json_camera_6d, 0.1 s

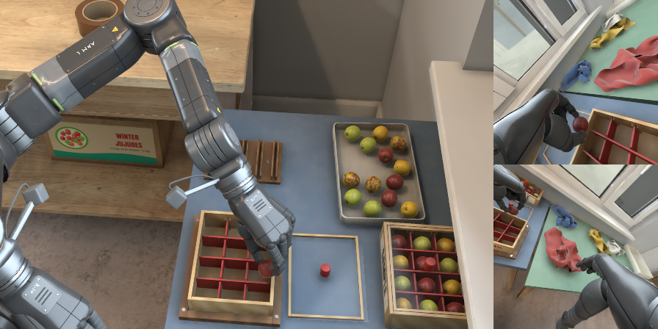R -238 237 915, -1 65 76, 90 34 -29, 96, tips 15 -12 123, 21 106 124, 4 106 125, -13 107 122, -28 104 102. L 35 165 1103, 13 74 66, -69 -40 60, 15, tips 15 -26 124, 15 -68 126, 7 -44 65, -10 -42 58, -21 -41 52. Camera 1034, 0 -66 -76
{"right": {"position": [-0.238, 0.237, 0.915], "rotation": [0.446, -0.675, 0.588, 0.895, 0.341, -0.287], "gripper": 0.096, "thumb": [0.015, -0.012, 0.123], "index": [0.021, 0.106, 0.124], "middle": [0.004, 0.106, 0.125], "ring": [-0.013, 0.107, 0.122], "little": [-0.028, 0.104, 0.102]}, "left": {"position": [0.035, 0.165, 1.103], "rotation": [-0.712, 0.532, -0.458, -0.689, -0.405, 0.601], "gripper": 0.015, "thumb": [0.015, -0.026, 0.124], "index": [0.015, -0.068, 0.126], "middle": [0.007, -0.044, 0.065], "ring": [-0.010, -0.042, 0.058], "little": [-0.021, -0.041, 0.052]}}

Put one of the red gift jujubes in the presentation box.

{"right": {"position": [-0.238, 0.237, 0.914], "rotation": [0.446, -0.675, 0.588, 0.895, 0.342, -0.287], "gripper": 0.096, "thumb": [0.015, -0.012, 0.123], "index": [0.021, 0.106, 0.124], "middle": [0.004, 0.106, 0.125], "ring": [-0.013, 0.107, 0.122], "little": [-0.028, 0.104, 0.102]}, "left": {"position": [0.019, 0.188, 1.100], "rotation": [-0.759, 0.489, -0.429, -0.637, -0.425, 0.642], "gripper": 0.000, "thumb": [0.016, -0.034, 0.122], "index": [0.016, -0.061, 0.123], "middle": [0.007, -0.044, 0.065], "ring": [-0.010, -0.041, 0.058], "little": [-0.020, -0.040, 0.053]}}
